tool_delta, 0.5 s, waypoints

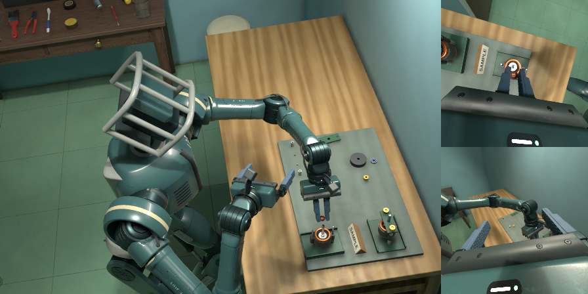R 11 1203 965, 43 25 87, 90 -21 -39, 110. L 162 1486 1008, 5 90 -44, -99 -1 -13, 16. Base. Camera 1635, -7 75 66, 100 10 0

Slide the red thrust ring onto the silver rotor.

L505500504500500500496 B500500500
